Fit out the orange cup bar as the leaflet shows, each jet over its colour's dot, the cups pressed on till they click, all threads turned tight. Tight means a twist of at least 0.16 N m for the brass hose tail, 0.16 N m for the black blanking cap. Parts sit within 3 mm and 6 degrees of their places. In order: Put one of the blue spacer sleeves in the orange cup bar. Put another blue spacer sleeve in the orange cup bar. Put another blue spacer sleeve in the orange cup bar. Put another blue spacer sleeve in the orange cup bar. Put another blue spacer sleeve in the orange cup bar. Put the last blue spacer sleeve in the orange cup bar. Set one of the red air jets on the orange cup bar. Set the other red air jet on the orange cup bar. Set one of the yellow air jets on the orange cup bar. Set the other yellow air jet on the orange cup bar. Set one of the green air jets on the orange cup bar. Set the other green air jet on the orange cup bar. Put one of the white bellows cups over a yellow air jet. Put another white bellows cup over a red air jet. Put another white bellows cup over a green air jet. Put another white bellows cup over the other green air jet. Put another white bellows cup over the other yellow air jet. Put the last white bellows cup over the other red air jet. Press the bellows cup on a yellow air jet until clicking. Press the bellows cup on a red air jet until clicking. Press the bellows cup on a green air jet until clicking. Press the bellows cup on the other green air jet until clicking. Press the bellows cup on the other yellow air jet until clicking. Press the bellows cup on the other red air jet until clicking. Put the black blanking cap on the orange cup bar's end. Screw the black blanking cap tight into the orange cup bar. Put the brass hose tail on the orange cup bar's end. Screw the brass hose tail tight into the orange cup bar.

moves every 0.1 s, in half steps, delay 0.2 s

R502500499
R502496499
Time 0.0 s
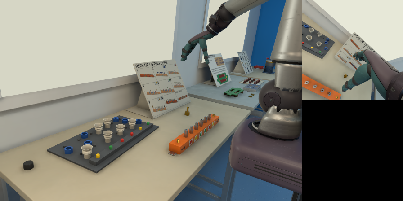C517 R552526501500600500416500554096t515488623i521606624m504606625r487607622l472604602e598452406

R502486499e500486500
R500470500e500470500
R500452500e500454500
R502440499e502448499
R503434500e502446499
R503438500e502446499
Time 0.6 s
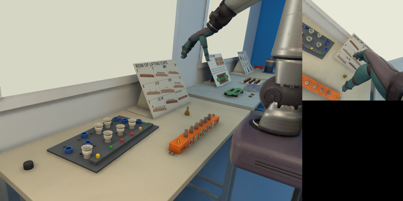C517 R552521500500600500416500554096t515488623i521606624m504606625r487607622l472604602e599448406

R502444499e500446500
R502446499e500446500
R502448499e500446500
R502444499e500446500
R502446499e500446500
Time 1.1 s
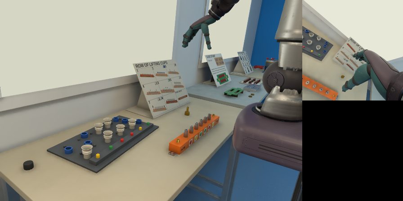C517 R552508500500600500416500554096t515488623i521606624m504606625r487607622l472604602e599435406

R502446499e500446500
R502448499e498446501
R503448500e498446501
R500452500e498446501
R500464500e498452504
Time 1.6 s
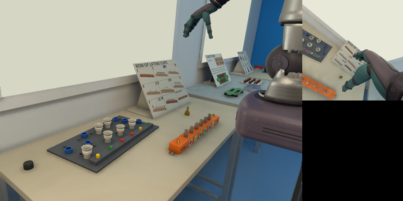C517 R552497500500600500416500554096t515488623i521606624m504606625r487607622l472604602e599426406

R502480499
hold
hold
hold
B499500500
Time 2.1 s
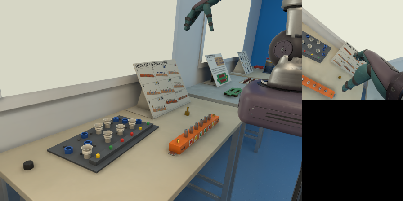C517 R552491500500600500416500554096t515488623i521606624m504606625r487607622l472604602e599417406

B490501500
B475501500
B461502500
B456502500
B461502500
B476501500
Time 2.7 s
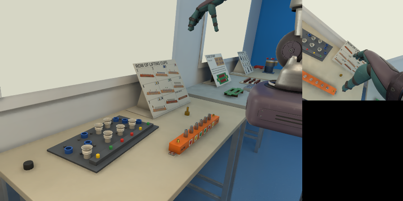C517 R559491496500600500416500554096t515488623i521606624m504606625r487607622l472604602e606417400

hold
hold
hold
hold
hold
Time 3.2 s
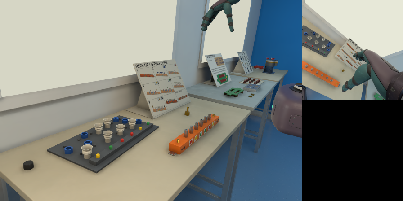C517 R568491489500600500416500554096t515488623i521606624m504606625r487607622l472604602e615417395

hold
hold
hold
hold
Rr500499500
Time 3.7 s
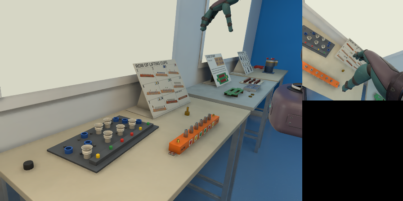C517 R568491489500600500416500554096t515488623i521606624m504606625r487607622l472604602e615417394

Ri501500500m501500500r500480501l501492504
Ri502500500m502500500r501448487l503463506
Ri502500500r502437457l507439486
Rr502458447l506447460
Rr502486461l505473456
Rr501499487l501496474
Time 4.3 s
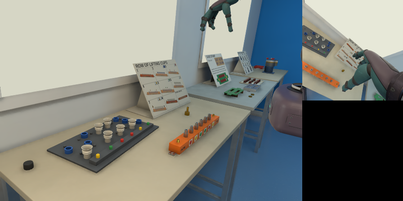C517 R568491489500600500416500554096t515488623i523605624m506606625r488554607l474565607e615417394

Rr500500498l500500491
R500502500t500505501i501493501m500494500r500500497l500501494
R490514500500504500500t500512501i500485501m500488500
R477532499500508500500t500513501i500486501m500488500
R454558499500512500500t500513500i500489500m500488500
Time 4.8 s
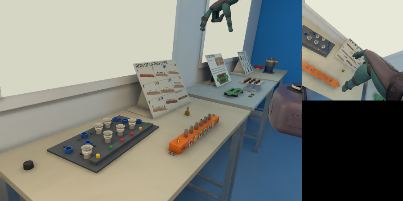C517 R568491489500600500416500554096t515489623i523604625m506605625r490540569l479539562e615417394

R437582499500518500500t500512500i500489500m500488500
R423598499500522500500t500513500i500489500m501488500
R417608498500524500500t500513500i500489500m501488500
R414610498501524502500t500511500i500489500m500488500
R414612498501524502500t500509500i500495500m500490500
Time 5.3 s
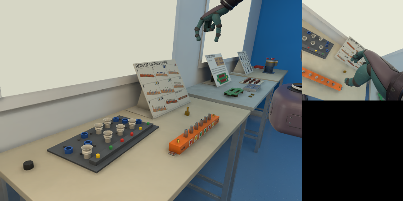C517 R558503489500600499422500562059t515509624i523582626m506585625r490540566l479539559e611418399

R414612498503524500500t500502500i500495500m500495500
R413612499502524499500t500502500m500497500
R412610498500526500500t500502499i500497499m500498499
R412610498501526502500t501514497i499492498m500492498r500501498l500500498
R414610498501526502500t500504499i500498499m500498499r500501500l501500500
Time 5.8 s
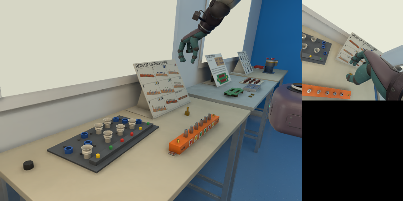C517 R540527489500600500434501575036t515520624i523571626m506572625r490540566l479539559e596421410

R416612497503524500500t501510498i500495499m500495499r500501498l500500499
R416610500503524500500t499494502i501505501m500504501r500500501l500500501
R414610498503524500500
R414610498500526500500
R414612498500526500500
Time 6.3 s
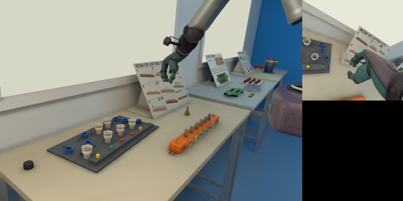C517 R521551489500600500448500586021t516530623i523566624m506567624r490541565l479539558e568434415

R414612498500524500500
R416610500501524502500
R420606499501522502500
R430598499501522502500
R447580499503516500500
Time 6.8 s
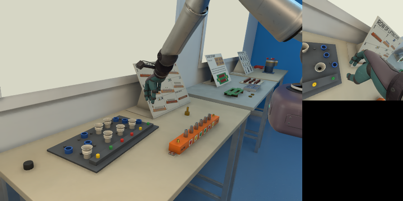C517 R503574489501600499465501594032t515523625i524571625m506571625r490540566l479539559e541461405

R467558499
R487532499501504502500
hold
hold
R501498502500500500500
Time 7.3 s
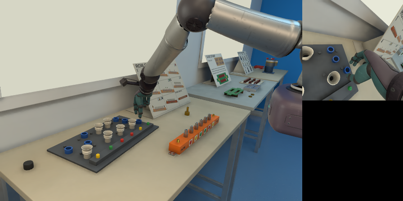C517 R492591488500600500475500597032t515523625i524571625m506571625r490540566l479539559e530486398

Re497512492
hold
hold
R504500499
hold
